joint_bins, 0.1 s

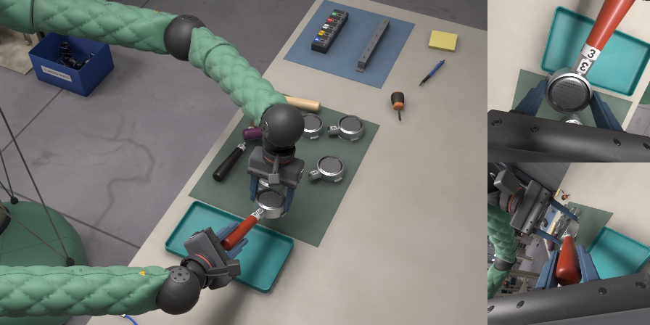R joints 97 22 -113 67 2 46 130, 981 74 161, 0 94 -34, 72 -23 -66, 29. L joints 76 30 -60 69 80 -99 136, 980 211 126, -1 -21 -98, -98 -19 5, 69. Torso joints 623. Camera 1434 -529 1291, -37 53 -77, 84 54 -3

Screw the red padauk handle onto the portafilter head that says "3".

128 128 128 128 128 128 128 121 128 128 128 128 128 128 128 136 128
